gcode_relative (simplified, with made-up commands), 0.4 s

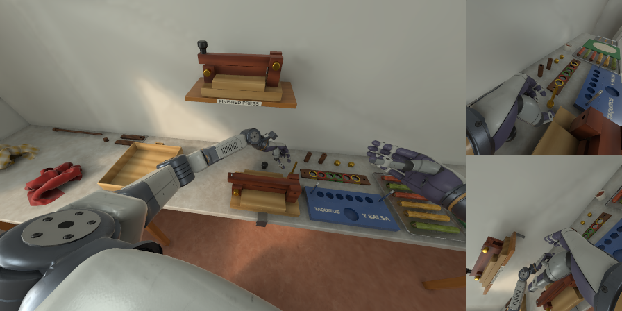R 521 -162 368, 26 96 -10, 92 -27 -27, 96, tips 15 -12 123, 21 106 124, 4 106 125, -13 107 122, -28 104 102. L 664 24 90, -23 -64 -73, -94 33 1, 23, tips 16 -20 124, 16 -73 125, 6 -43 74, -10 -40 66, -21 -39 60. Base. Head 26 46. Camera 123 35 634, 63 30 -71, 43 -90 0

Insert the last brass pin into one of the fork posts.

T2 G91 G1 X22.4 Y-11.8 Z-29.6 A-1.9 B0.8 C-6.8 S25.7
